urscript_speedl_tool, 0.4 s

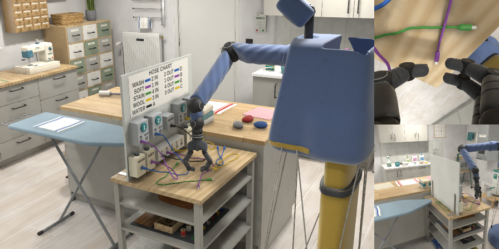R 33 1040 2302, 0 99 -14, 100 0 -1, 26, tips 0 -25 159, 15 24 160, -15 23 160. Base. Camera 1134, -1 32 95, 100 2 0

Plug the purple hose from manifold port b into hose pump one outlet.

speedl(in_tool([0.001, -0.001, 0.098, -0.04, 0.00, 0.00]), a=5)
rq_move(210)
set_thumb([0.000, 0.000, 0.000])
set_index([0.000, 0.000, 0.000])
set_middle([0.000, 0.000, 0.000])
set_base([0.000, 0.000, 0.000])
